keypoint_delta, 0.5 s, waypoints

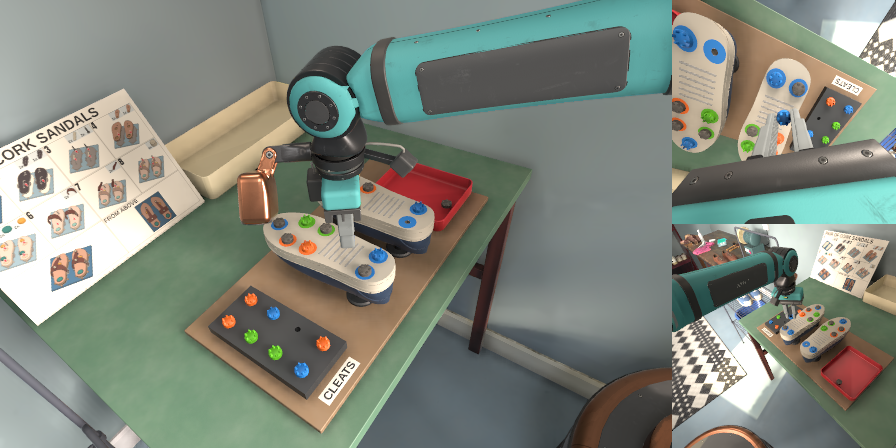R -29 448 468, -1 100 0, 0 0 -100, 19. Camera 610, -7 67 74, 99 10 0

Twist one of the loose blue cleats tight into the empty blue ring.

R592512570497499483505500521
